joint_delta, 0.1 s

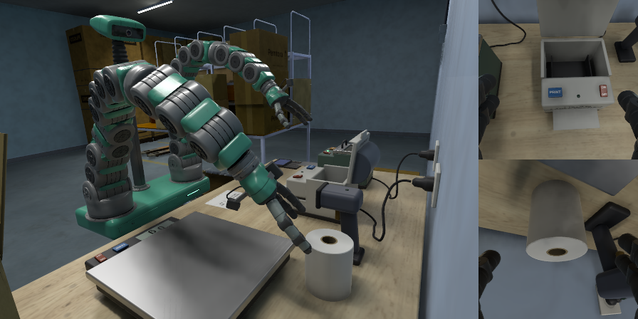R joints 6 14 8 15 21 17 -146, 843 -300 134, 58 29 -77, -44 90 0, 118, tips 0 -68 145, 12 67 147, -12 67 147. L joints -7 2 0 25 1 11 89, 679 128 276, 69 -10 -72, -14 -99 0, 122, tips 0 70 145, 12 -69 147, -12 -69 147. Camera 1009 -758 398, -53 81 -25, 85 53 -5

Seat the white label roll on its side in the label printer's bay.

R499501501500500499499496t500504500i500497500m500497500 L500500500500500500500499t500500500i500500500m500500500
